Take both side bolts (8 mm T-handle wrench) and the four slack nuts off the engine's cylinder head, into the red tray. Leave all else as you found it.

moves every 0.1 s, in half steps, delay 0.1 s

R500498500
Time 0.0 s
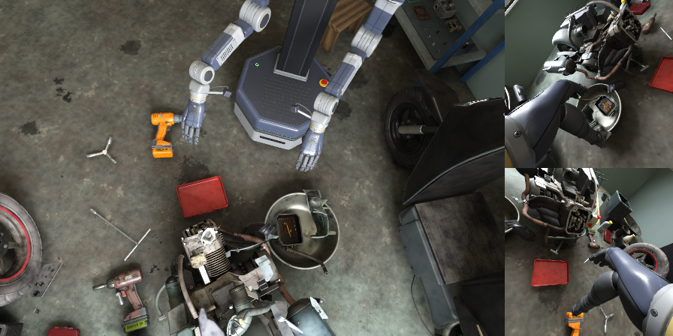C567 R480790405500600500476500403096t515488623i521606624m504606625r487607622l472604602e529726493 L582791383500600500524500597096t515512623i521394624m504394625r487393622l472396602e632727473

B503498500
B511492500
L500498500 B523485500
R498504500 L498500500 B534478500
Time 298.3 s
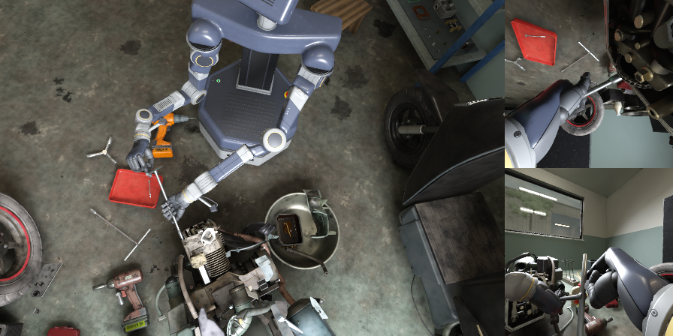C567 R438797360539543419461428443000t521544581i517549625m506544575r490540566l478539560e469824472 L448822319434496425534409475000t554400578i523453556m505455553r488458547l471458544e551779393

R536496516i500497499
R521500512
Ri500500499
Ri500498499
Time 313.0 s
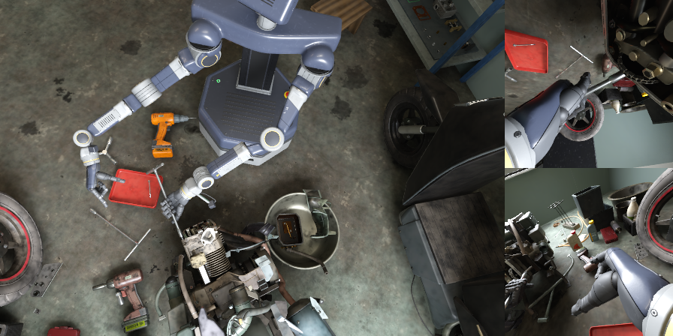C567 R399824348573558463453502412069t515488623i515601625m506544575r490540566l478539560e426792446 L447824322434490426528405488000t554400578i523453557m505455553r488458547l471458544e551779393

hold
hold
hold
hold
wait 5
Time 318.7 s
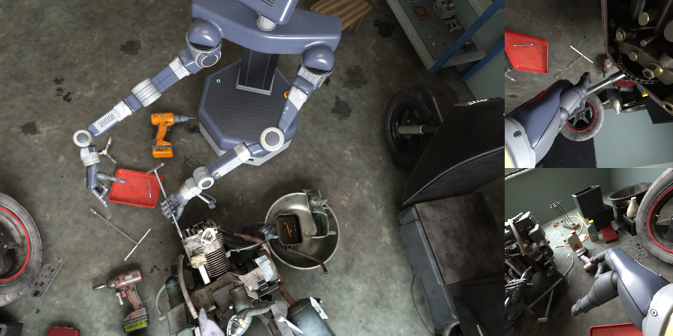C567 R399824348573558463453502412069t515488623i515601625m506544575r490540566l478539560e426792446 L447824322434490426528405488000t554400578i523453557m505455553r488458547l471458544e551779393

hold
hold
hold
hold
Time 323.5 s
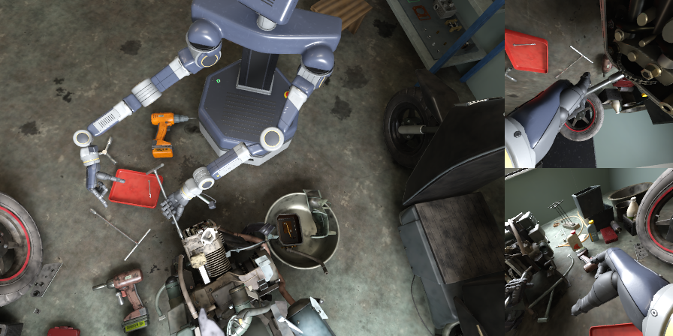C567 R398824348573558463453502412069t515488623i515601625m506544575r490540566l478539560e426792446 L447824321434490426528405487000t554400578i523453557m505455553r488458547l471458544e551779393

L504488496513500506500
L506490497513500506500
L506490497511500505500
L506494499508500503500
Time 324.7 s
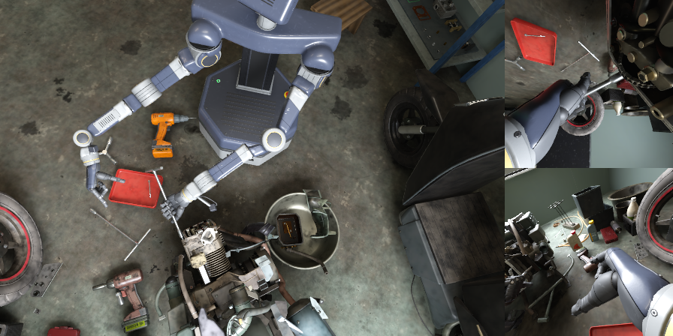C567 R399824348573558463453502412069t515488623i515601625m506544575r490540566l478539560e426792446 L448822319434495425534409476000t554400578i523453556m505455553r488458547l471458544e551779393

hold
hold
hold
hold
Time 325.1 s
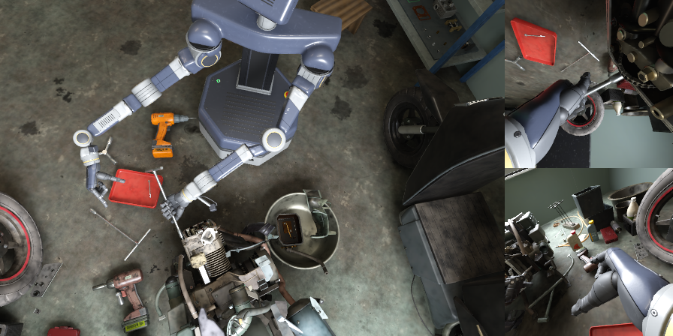C567 R399824348573558463453502412069t515488623i515601625m506544575r490540566l478539560e426792446 L448822319434495425534409476000t554400578i523453556m505455553r488458547l471458544e551779393

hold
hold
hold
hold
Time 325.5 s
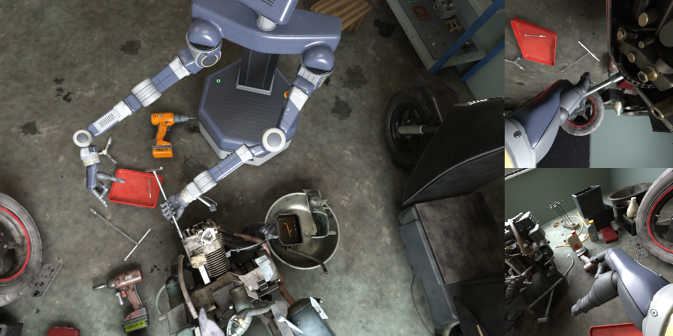C567 R399824348573558463453502412069t515488623i515601625m506544575r490540566l478539560e426792446 L448822319434495425534409476000t554400578i523453556m505455553r488458547l471458544e551779393

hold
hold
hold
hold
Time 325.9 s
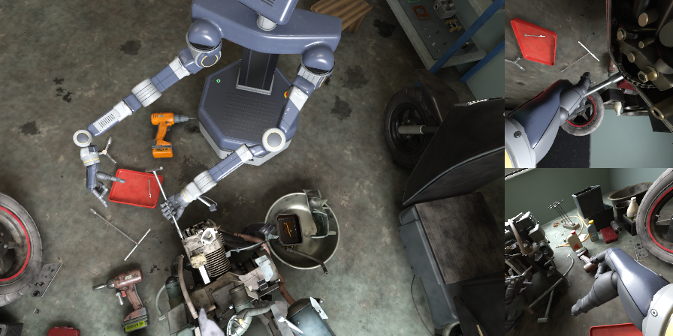C567 R399824348573558463453502412069t515488623i515601625m506544575r490540566l478539560e426792446 L448822319434495425534409476000t554400578i523453556m505455553r488458547l471458544e551779393

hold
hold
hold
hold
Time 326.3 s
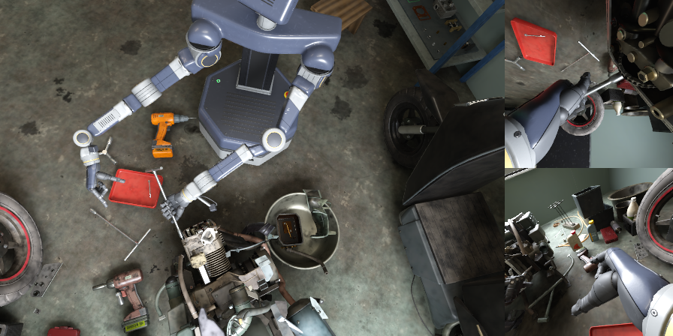C567 R399824348573558463453502412069t515488623i515601625m506544575r490540566l478539560e426792446 L448822319434495425534409476000t554400578i523453556m505455553r488458547l471458544e551779393

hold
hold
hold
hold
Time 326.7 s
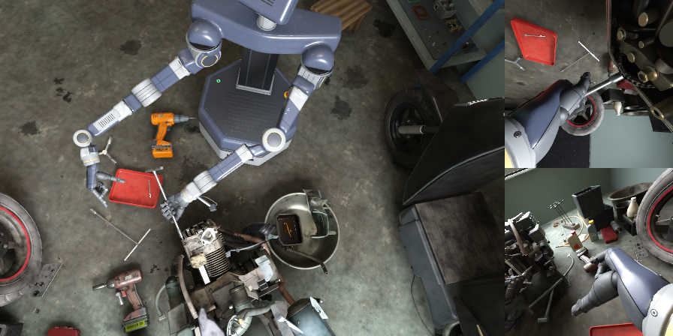C567 R399824348573558463453502412069t515488623i515601625m506544575r490540566l478539560e426792446 L448822319434495425534409476000t554400578i523453556m505455553r488458547l471458544e551779393

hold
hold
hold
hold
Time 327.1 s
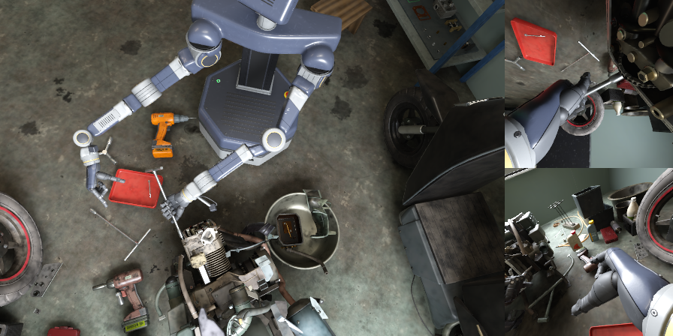C567 R399824348573558463453502412069t515488623i515601625m506544575r490540566l478539560e426792446 L448822319434495425534409476000t554400578i523453556m505455553r488458547l471458544e551779393

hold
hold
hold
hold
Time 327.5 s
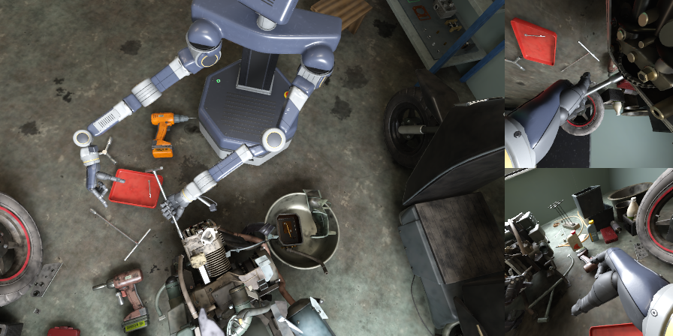C567 R399824348573558463453502412069t515488623i515601625m506544575r490540566l478539560e426792446 L448822319434495425534409476000t554400578i523453556m505455553r488458547l471458544e551779393

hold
L506494501504502500500
L506492499508502503500
L506490499508500503500
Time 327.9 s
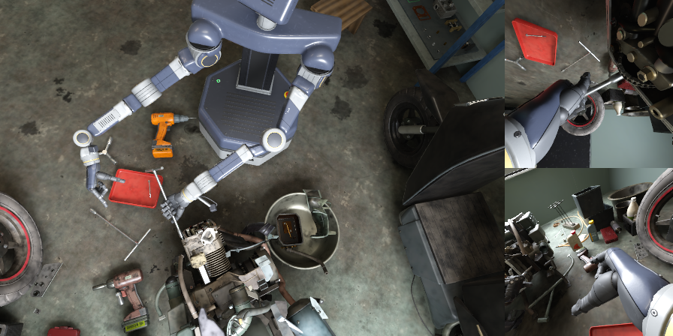C567 R399824348573558463453502412069t515488623i515601625m506544575r490540566l478539560e426792446 L448821319434496425534410474000t554400578i523453556m505455553r488458547l471458544e551779392

L506492499508500503500
L506490497508500503500
L506490499
hold
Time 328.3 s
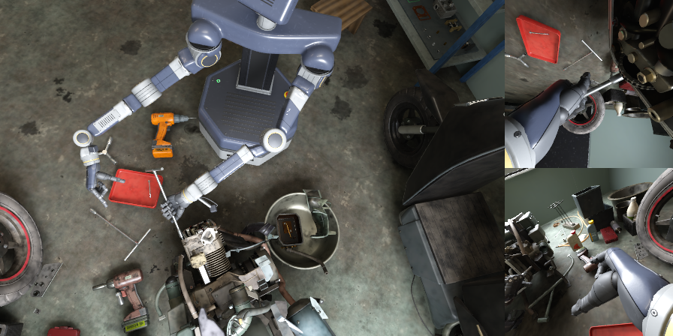C567 R398824348573558463453502412069t515488623i515601625m506544575r490540566l478539560e426792446 L448821319434498425536411471000t554400578i523453556m505455553r488458547l471458544e551779392

hold
hold
hold
L506492499
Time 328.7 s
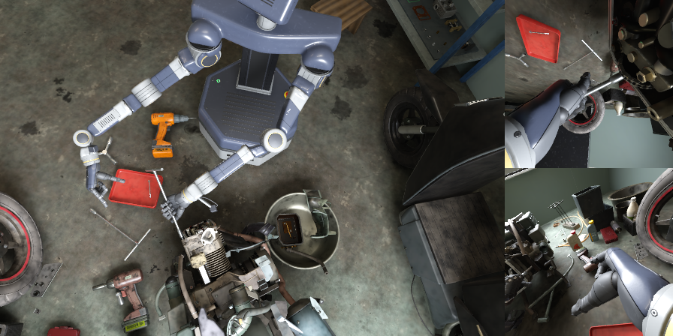C567 R398824348573558463453502412069t515488623i515601625m506544575r490540566l478539560e426792446 L448821319434497425536411472000t554400578i523453556m505455553r488458547l471458544e552779392

hold
L506494499504500500500
hold
hold
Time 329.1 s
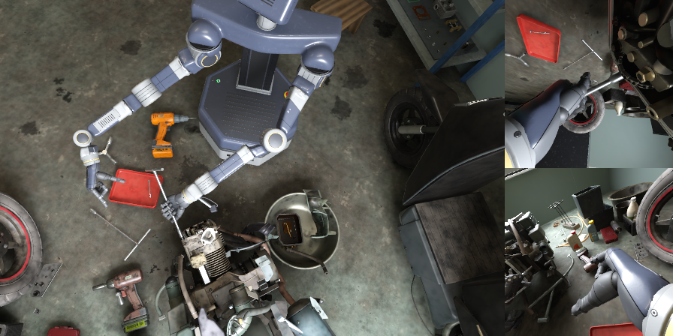C567 R399824348573558463453502412069t515488623i515601625m506544575r490540566l478539560e426792446 L448821319434497425536411471000t554400578i523453556m505455553r488458547l471458544e552779392

hold
hold
Le500494496
hold
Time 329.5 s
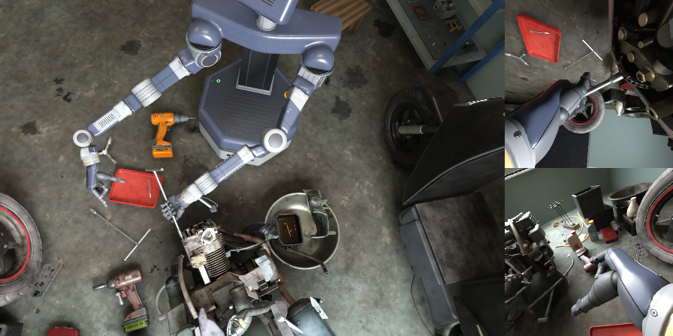C567 R399824348573558463453502412069t515488623i515601625m506544575r490540566l478539560e426792446 L448821319434498425537412471000t554400578i523453556m505455553r488458547l471458544e552779392

Le501484492
Le501478490
Le499480492
Le499482492
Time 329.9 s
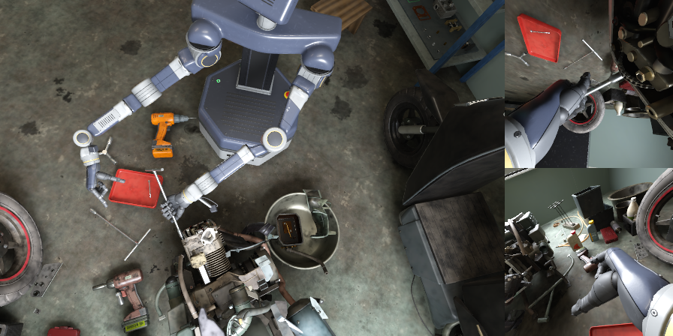C567 R399824348573558463453502412069t515488623i515601625m506544575r490540566l478539560e426792446 L448820319434498425537412471000t554400578i523453556m505455553r488458547l471458544e552776391

hold
Le498488496
hold
hold
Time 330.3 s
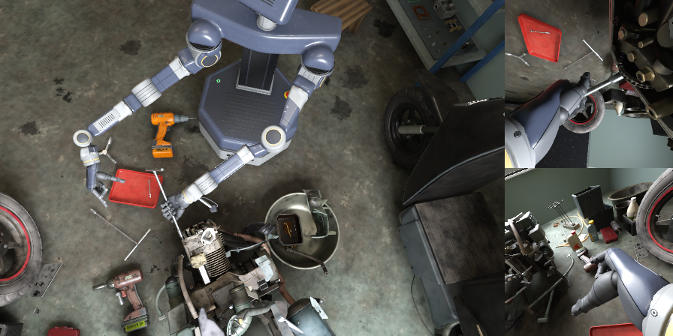C567 R398824348573558463453502412069t515488623i515601625m506544575r490540566l478539560e426792446 L448820319434498425536412470000t554400578i523453556m505455553r488458547l471458544e551772390

hold
hold
hold
hold
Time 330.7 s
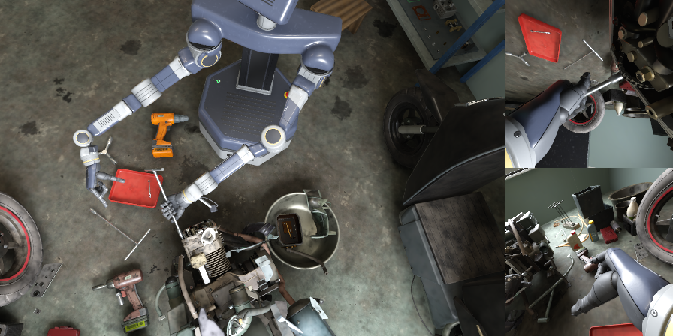C567 R399824348573558463453502412069t515488623i515601625m506544575r490540566l478539560e426792446 L448820319434498425537412470000t554400578i523453556m505455553r488458547l471458544e551772390

hold
hold
hold
hold
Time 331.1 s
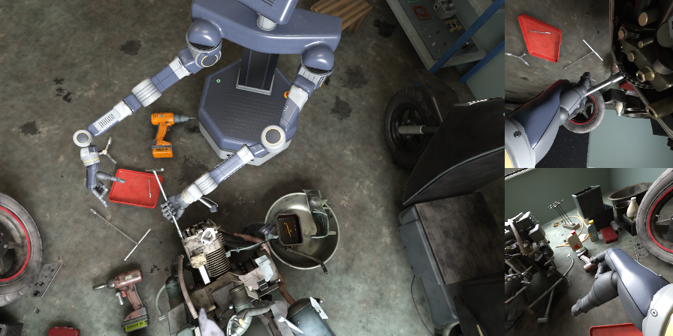C567 R399824348573558463453502412069t515488623i515601625m506544575r490540566l478539560e426792446 L448820319434498425537412470000t554400578i523453556m505455553r488458547l471458544e551772390

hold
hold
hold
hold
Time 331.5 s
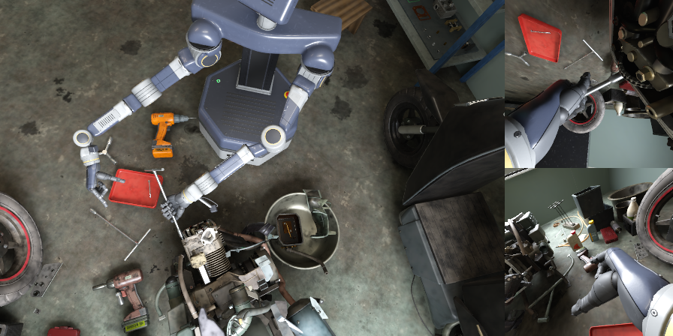C567 R399824348573558463453502412069t515488623i515601625m506544575r490540566l478539560e426792446 L448820319434498425537412470000t554400578i523453556m505455553r488458547l471458544e551772390

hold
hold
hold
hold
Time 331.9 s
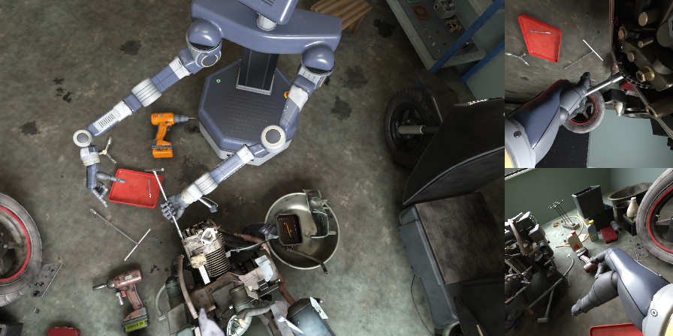C567 R399824348573558463453502412069t515488623i515601625m506544575r490540566l478539560e426792446 L448820319434498425537412470000t554400578i523453556m505455553r488458547l471458544e551772390

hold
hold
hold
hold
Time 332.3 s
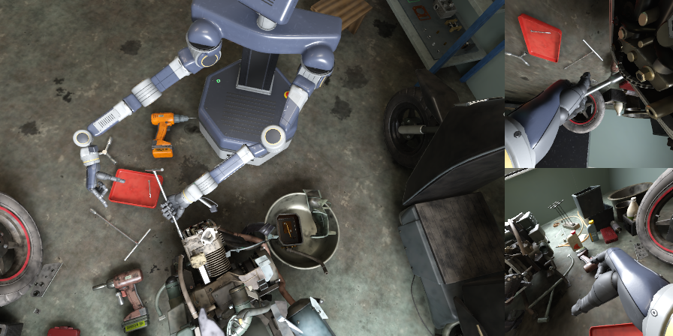C567 R399824348573558463453502412069t515488623i515601625m506544575r490540566l478539560e426792446 L448820319434498425537412470000t554400578i523453556m505455553r488458547l471458544e551772390

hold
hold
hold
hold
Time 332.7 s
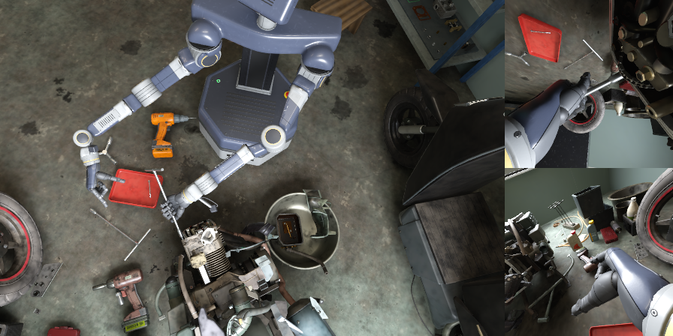C567 R399824348573558463453502412069t515488623i515601625m506544575r490540566l478539560e426792446 L448820319434498425537412470000t554400578i523453556m505455553r488458547l471458544e551772390

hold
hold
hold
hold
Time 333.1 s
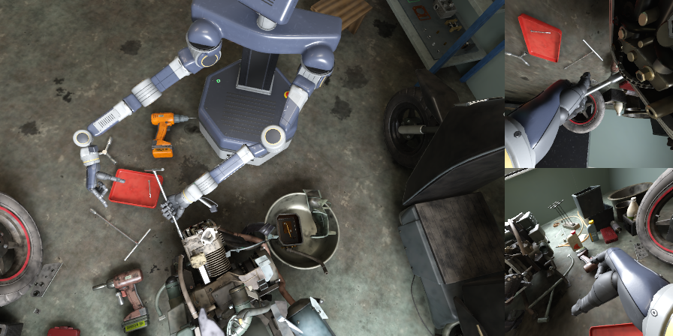C567 R399824348573558463453502412069t515488623i515601625m506544575r490540566l478539560e426792446 L448820319434498425537412470000t554400578i523453556m505455553r488458547l471458544e551772390

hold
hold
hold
L504500502498500498500
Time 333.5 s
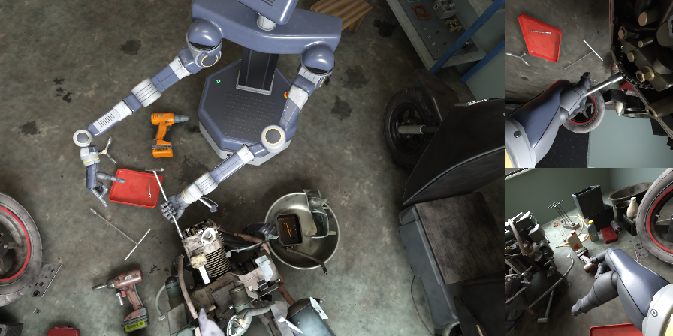C567 R399824348573558463453502412069t515488623i515601625m506544575r490540566l478539560e426792446 L448820319434498425537412470000t554400578i523453556m505455553r488458547l471458544e551772390

L504502504494500497500
L503502506492502495500
L504502504492502497500
L502498502494498501500
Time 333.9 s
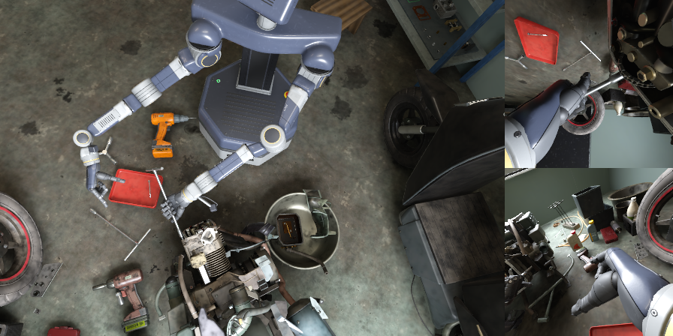C567 R399824348573558463453502412069t515488623i515601625m506544575r490540566l478539560e426792446 L448821319434496425534410474000t554400578i523453556m505455553r488458547l471458544e551771390

L502496500495494506500
L502492498495494510500
L500492500497496512500e496494502
L499494508499498508500e486472498
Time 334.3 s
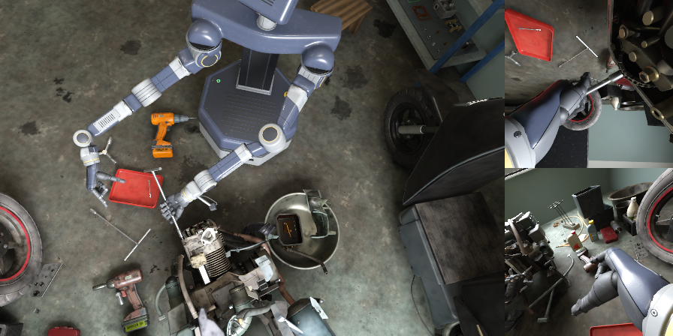C567 R399824348573558463453502412069t515488623i515601625m506544575r490540566l478539560e426792446 L448820319437489423540411480000t554400578i523453556m505455553r488458547l471458544e550771390

L503492508500498504500e480454500
L510492505500498502500e478450502
L512494503500500502500e479460504
L514496504e486472500
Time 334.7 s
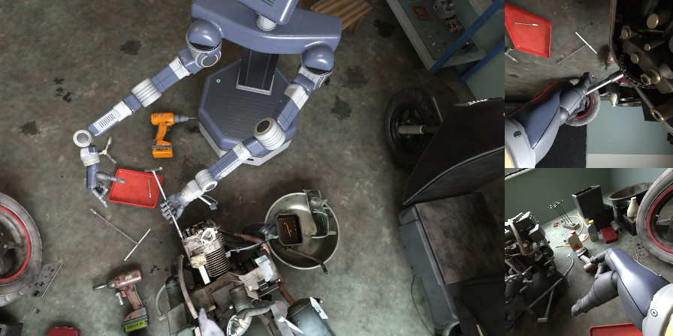C567 R399824347573558463453502412069t515488623i515601625m506544575r490540566l478539560e426792446 L448820319439486422543412482000t554400578i523453556m505455553r488458547l471458544e546763390

L513498506e496480498
Le500492496
L504500504502500496500
L500500502e515520494
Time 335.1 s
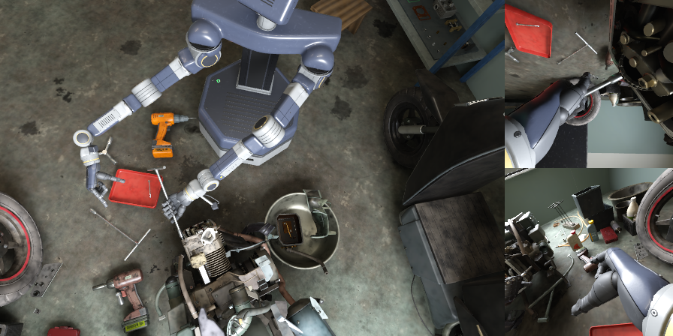C567 R398824348573558463453502412069t515488623i515601625m506544575r490540566l478539560e426792446 L449820320438486423544412481000t554400578i523453557m505455553r488458547l471458544e544758391

L496500504504502496500e523536492
L500498500e525538493
L502494498502500498500e519524496
Le508506499
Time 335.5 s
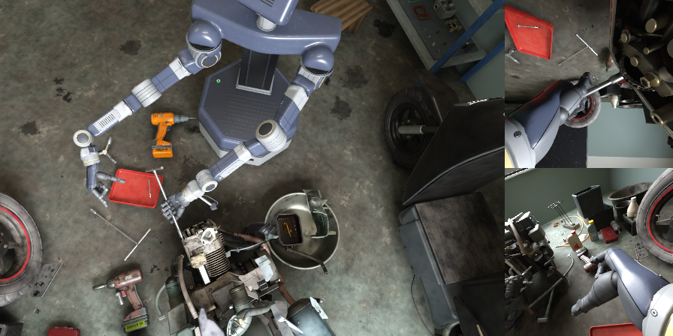C567 R399824348573558463453502412069t515488623i515601625m506544575r490540566l478539560e426793446 L448821319438488422542411480000t554400578i523453556m505455553r488458547l471458544e548764389

hold
hold
hold
hold
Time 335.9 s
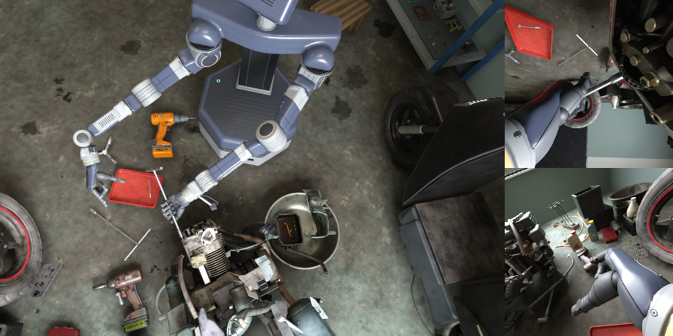C567 R399824348573558463453502412069t515488623i515601625m506544575r490540566l478539560e426792446 L448821319438488422542411480000t554400578i523453556m505455553r488458547l471458544e548765389

hold
hold
hold
hold
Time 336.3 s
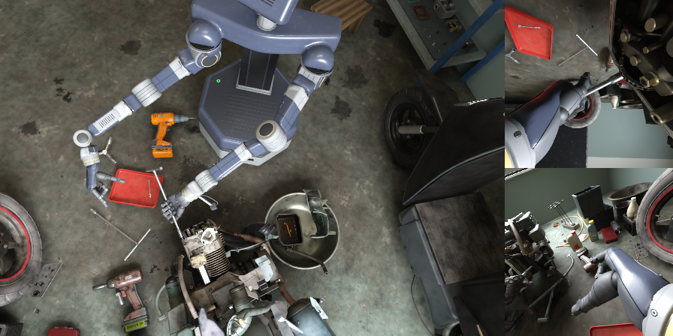C567 R399824348573558463453502412069t515488623i515601625m506544575r490540566l478539560e426792446 L448821319438488422542411480000t554400578i523453556m505455553r488458547l471458544e548765389

hold
hold
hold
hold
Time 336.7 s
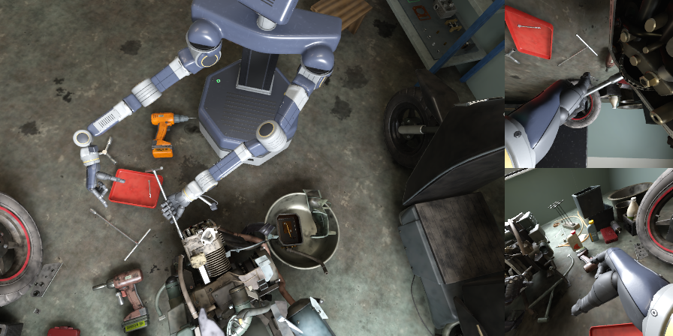C567 R399824348573558463453502412069t515488623i515601625m506544575r490540566l478539560e426792446 L448821319438488422542411480000t554400578i523453556m505455553r488458547l471458544e548765389

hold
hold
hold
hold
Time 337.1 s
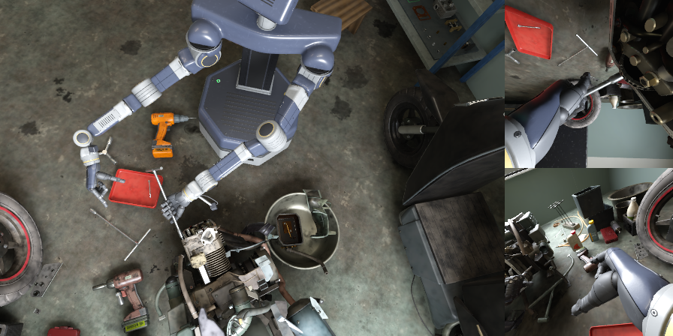C567 R399824348573558463453502412069t515488623i515601625m506544575r490540566l478539560e426792446 L448821319438488422542411480000t554400578i523453556m505455553r488458547l471458544e548765389

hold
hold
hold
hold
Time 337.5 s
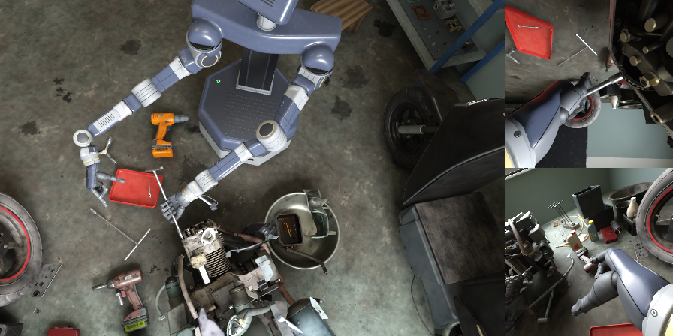C567 R399824348573558463453502412069t515488623i515601625m506544575r490540566l478539560e426792446 L448821319438488422542411480000t554400578i523453556m505455553r488458547l471458544e548765389

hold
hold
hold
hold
